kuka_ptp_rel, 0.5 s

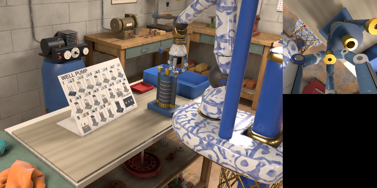R joints -35 1 -55 126 1 53 49, 362 -108 259, 0 0 -100, 34 -94 0, 21, tips 0 -18 145, 16 9 145, -16 10 145. Torso joints 579. Base. Camera -424 1081 737, 60 -70 -40, -75 -66 4

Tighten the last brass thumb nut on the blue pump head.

PTP_REL {A1 1.32, A2 0.60, A3 1.10, A4 -0.40, A5 0.47, A6 0.52, A7 60.35}
GRIP(6.1)
SET_thumb({thumb_x 0.0, thumb_y -1.4, thumb_z 0.3})
SET_index({index_x 1.8, index_y 1.0, index_z 1.0})
SET_middle({middle_x -1.3, middle_y 0.6, middle_z 1.1})
